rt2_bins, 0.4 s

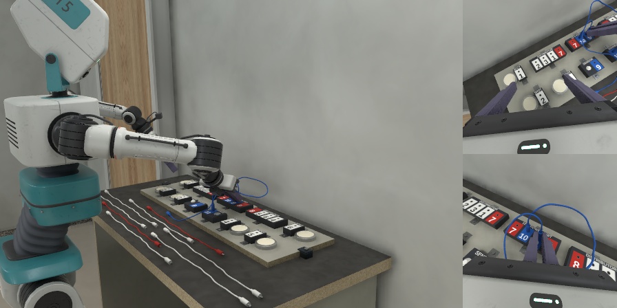R 644 -49 58, 72 30 -63, 38 -92 0, 11. L 541 258 144, 53 -23 -82, -39 -92 0, 128. Base. Camera -234 -1322 554, 55 81 -21, 82 -56 -3

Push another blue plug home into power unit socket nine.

0 128 127 128 128 129 128 204 128 128 128 128 128 128 0 128 128 128
